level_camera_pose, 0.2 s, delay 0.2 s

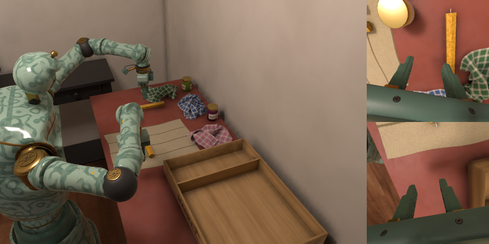R -184 800 832, 1 100 0, 93 -1 36, 40. L -191 773 1271, 1 100 0, 0 0 100, 50. Base. Camera 906, 0 60 80, 100 1 0
R454700458501600500593499536040 L452693568501600500500500600050 B500500500

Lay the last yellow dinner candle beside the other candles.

L451702580501600500472501596050
